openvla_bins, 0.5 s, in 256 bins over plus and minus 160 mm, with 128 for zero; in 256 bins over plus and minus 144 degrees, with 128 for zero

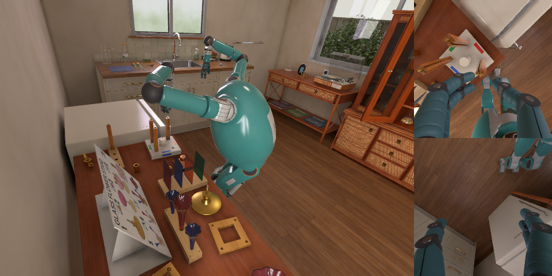R -6 -492 1633, -8 86 51, -27 47 -84, 126, tips 0 -75 146, 12 74 147, -12 74 147. L -229 -168 1241, -8 86 50, 32 -45 83, 29, tips 0 24 146, 12 -22 147, -12 -22 147. Base. Camera 737, 8 -86 -51

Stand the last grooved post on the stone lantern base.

128 128 128 128 128 128 255 128 128 128 128 128 128 128 128 128 128 128 128 128 128 128 58 128 128 128 128 128 128 128 128 128 136 121 128
